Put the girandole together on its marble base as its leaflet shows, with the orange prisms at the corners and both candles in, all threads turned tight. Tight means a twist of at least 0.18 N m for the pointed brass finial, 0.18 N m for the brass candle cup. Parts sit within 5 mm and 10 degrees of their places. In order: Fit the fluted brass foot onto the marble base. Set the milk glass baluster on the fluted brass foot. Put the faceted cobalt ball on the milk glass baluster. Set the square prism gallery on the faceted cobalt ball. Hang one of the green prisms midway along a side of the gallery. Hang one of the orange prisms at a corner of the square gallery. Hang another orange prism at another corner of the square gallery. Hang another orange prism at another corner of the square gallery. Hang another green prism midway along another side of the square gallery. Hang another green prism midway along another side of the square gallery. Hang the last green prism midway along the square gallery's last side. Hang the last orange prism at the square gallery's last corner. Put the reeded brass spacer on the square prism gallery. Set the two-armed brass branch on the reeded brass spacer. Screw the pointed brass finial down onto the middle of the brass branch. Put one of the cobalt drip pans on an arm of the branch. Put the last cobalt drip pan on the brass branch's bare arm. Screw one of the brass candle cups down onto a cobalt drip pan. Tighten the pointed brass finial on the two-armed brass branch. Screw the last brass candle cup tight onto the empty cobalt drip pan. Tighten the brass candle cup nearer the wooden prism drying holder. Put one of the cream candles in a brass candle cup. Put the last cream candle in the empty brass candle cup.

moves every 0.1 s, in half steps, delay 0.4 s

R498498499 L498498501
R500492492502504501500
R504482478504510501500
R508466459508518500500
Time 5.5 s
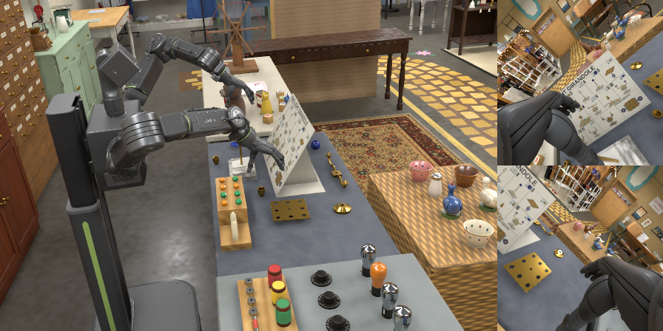C528 R500678578500600500598500519081t513490603i518589604m503590605r489590602l476588586e425619521 L480662684500600500402500481081t513510603i518411604m503410605r489410602l476412586e401616733

R514450438511526499500
R518442426515530500500
R519438422515532500500
R516446432513530500500 L498500499
R512456447508524500500
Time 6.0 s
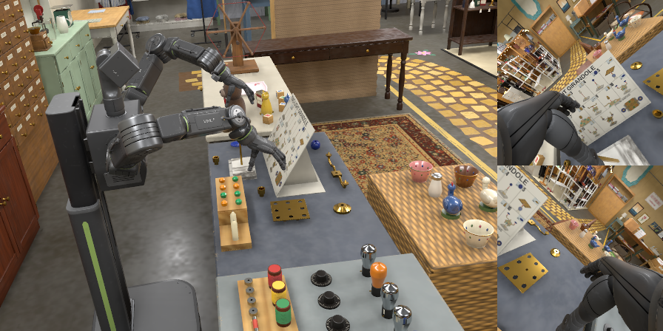C528 R501675574499600503599500513081t513490603i518589604m503590605r489590602l476588586e424619519 L480662684500600500402500481081t513510603i518411604m503410605r489410602l476412586e401616733

R506470464506516500500
hold
hold
hold
hold
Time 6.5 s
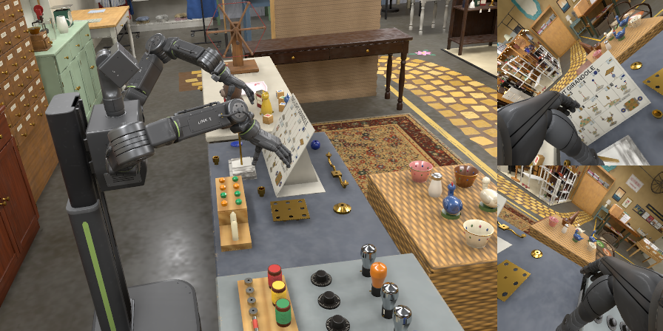C528 R505664561501599512600500494081t513490603i518589604m503590605r489590602l476588586e418622515 L480662684500600500402500481081t513510603i518411604m503410605r489410602l476412586e401616733

hold
hold
hold
R496496501
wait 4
R498498501 Lm500501500
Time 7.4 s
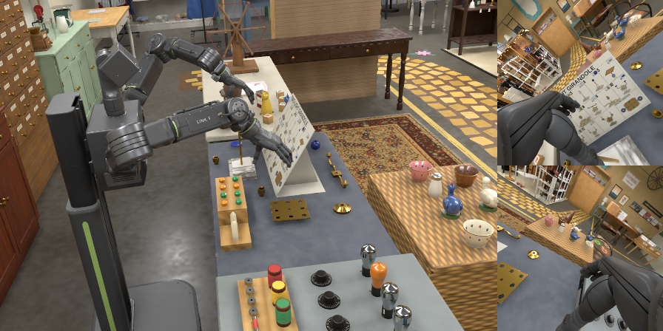C528 R505663560501599513600500491081t513490603i518589604m503590605r489590602l476588586e418622514 L480662684500600500402500481081t513510603i518411604m503410605r489410602l476412586e402616733

Li498500500m500516499r500509501l500502501
Li497500500m500537488r500536496l502520506
Li496500500m501547468r502554473l505545497
Li497500500m502536463r502544457l506552473
Lm501516473r502520462l504533460
Li499500500
Lm500501495l500500488
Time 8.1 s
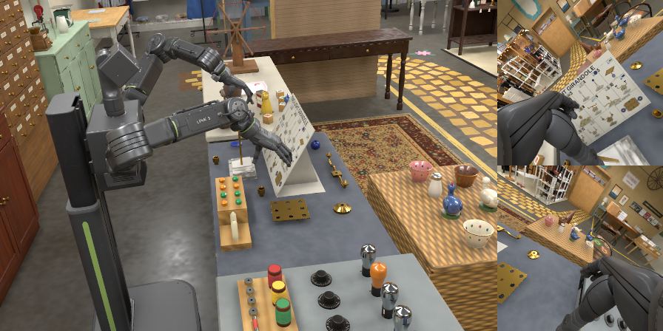C528 R505663560501599513600500491081t513490603i518589604m503590605r489590602l476588586e418622514 L480662684500600500402500481073t513510603i515411604m503438599r489434602l477424590e402616733

Lm500500496r500500498l501500498
R498494501 L498494501r500500498l500500498
R498480501e501480502 L498480501e502482501
R498460501e501460502 L498462501r500500498e502464501
R498442501e501444502 L496442499e501446498
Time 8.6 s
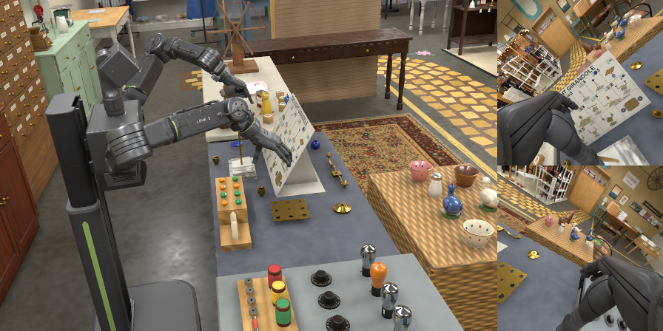C528 R505663560501599513600500491081t513490603i518589604m503590605r489590602l476588586e418622514 L480662684500600500402500481061t513511603i513411604m505464565r491467559l482468552e401616733

R496430501e501438504 L496432499e501440498
R496432501e501440502 L498432501e501440498
R498436499e501440502 L498436501e501442498
R498444499e504442501 L498444501e502444501
R498456499e504446499 L498456501e504446501
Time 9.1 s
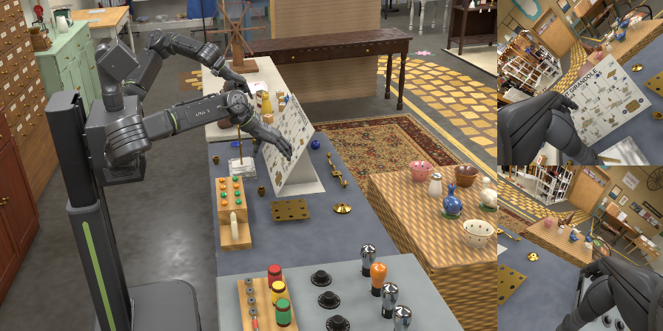C528 R505656560501599513600500491081t513490603i518589604m503590605r489590602l476588586e417618514 L480656684500600500402500481061t513511603i513411604m505463562r491467556l482468550e401612733

R498472501e504464499 L498472501
hold
hold
hold
hold
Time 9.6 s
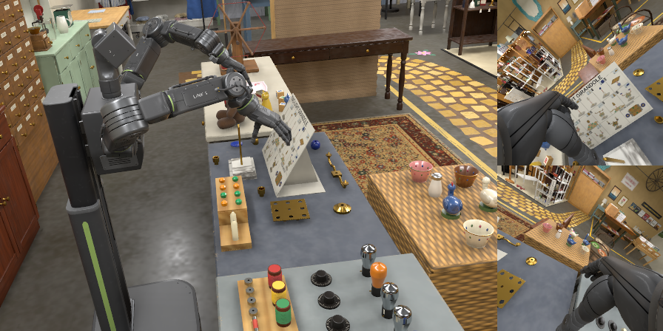C528 R505645560501599513600500491081t513490603i518589604m503590605r489590602l476588586e417606514 L480644684500600500402500481061t513511603i513411604m505463562r491467556l482468550e401600733

B502498495
B506493482
B511486465
B516480450
L503500488 B520476440
B521473435
